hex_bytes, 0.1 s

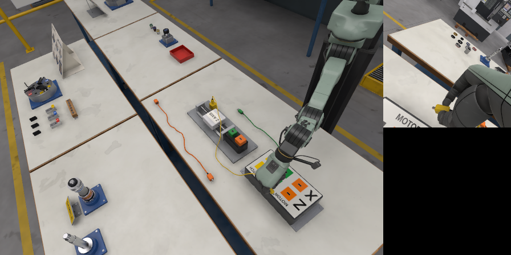R 190 918 398, 6 100 3, -84 7 -54, 2, tips 20 42 148, 22 71 149, 9 54 75, -14 52 67. Base. Camera 1955, -11 77 63, 99 14 0

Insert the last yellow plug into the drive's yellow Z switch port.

77179B7D680A71B82DFFF800800800800800800800800800800800800800800800
